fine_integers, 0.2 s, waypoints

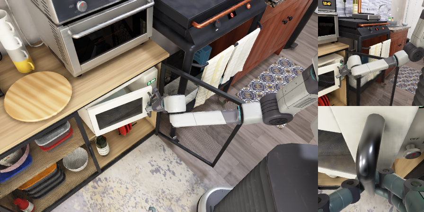R 545 -503 149, 48 -46 -75, -69 -72 1, 0, tips 0 -10 145, 12 -3 142, -12 10 146. L 434 99 550, -19 -98 -7, -98 19 1, 126, tips 0 75 145, 12 -74 147, -12 -74 147. Camera 516 187 1093, -1 -59 -81, -100 -6 6
54537,-50312,14922,25129,-10049,9571,0,0,-1026,14488,1151,-264,14166,-1151,950,14616,43404,9902,55021,11233,-13399,10269,12610,0,7515,14544,1152,-7410,14652,-1152,-7410,14652

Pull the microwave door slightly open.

53155,-47141,14964,25076,-10111,9608,0,0,1852,12700,1151,-933,13790,-1151,-1644,13271,43399,9893,55033,11232,-13408,10273,12610,0,7515,14544,1152,-7410,14652,-1151,-7410,14652
